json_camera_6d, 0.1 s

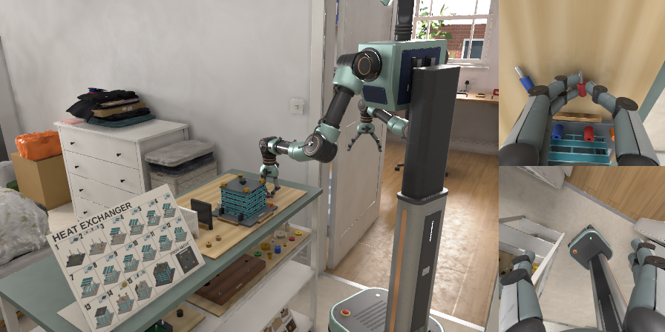R 606 -89 2085, 3 94 33, 99 1 -13, 126, tips 0 -80 143, 12 78 144, -12 79 144. L 91 127 1812, 1 94 34, 83 18 -53, 7, tips 0 13 146, 12 -11 147, -12 -12 147. Base. Camera 759, -3 -94 -33
{"right": {"position": [0.606, -0.089, 2.085], "rotation": [0.130, -0.331, 0.935, 0.991, 0.013, -0.133], "gripper": 0.126, "thumb": [0.000, -0.080, 0.143], "index": [0.012, 0.078, 0.144], "middle": [-0.012, 0.079, 0.144]}, "left": {"position": [0.091, 0.127, 1.812], "rotation": [0.560, -0.287, 0.777, 0.828, 0.181, -0.530], "gripper": 0.007, "thumb": [0.000, 0.013, 0.146], "index": [0.012, -0.011, 0.147], "middle": [-0.012, -0.012, 0.147]}, "base": [0.000, 0.000, 0.000]}

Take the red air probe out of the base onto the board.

{"right": {"position": [0.607, -0.089, 2.085], "rotation": [0.130, -0.331, 0.935, 0.991, 0.013, -0.133], "gripper": 0.126, "thumb": [0.000, -0.079, 0.143], "index": [0.012, 0.079, 0.144], "middle": [-0.012, 0.079, 0.144]}, "left": {"position": [0.091, 0.130, 1.813], "rotation": [0.561, -0.287, 0.776, 0.828, 0.182, -0.531], "gripper": 0.000, "thumb": [0.000, 0.006, 0.143], "index": [0.012, -0.006, 0.145], "middle": [-0.012, -0.005, 0.144]}, "base": [0.000, 0.000, 0.000]}
